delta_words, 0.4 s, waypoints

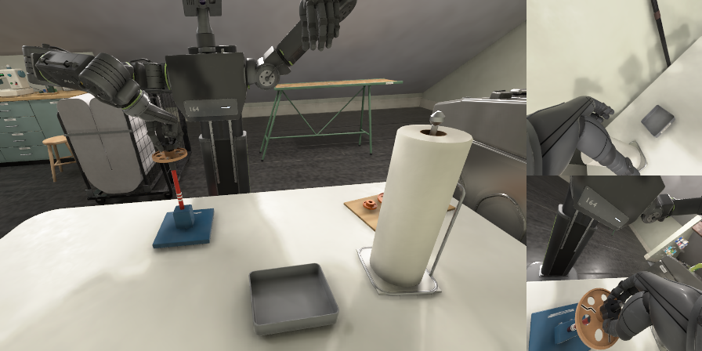R -261 207 605, 0 100 0, 70 0 71, 23, tips 9 21 104, 20 58 106, 4 55 106, -8 35 47, -18 35 43. L 96 -11 558, 0 100 0, -5 0 100, 81, tips 13 10 103, 18 -89 104, 3 -90 105, -11 -90 102, -24 -88 86. Base. Camera 487, -2 45 89, 100 4 0

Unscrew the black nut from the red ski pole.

R left 2 away 2 cw 36 open 20t503490500i500510499m502513499r500499503l500499503 L left 1 tipaway 0 B500500500
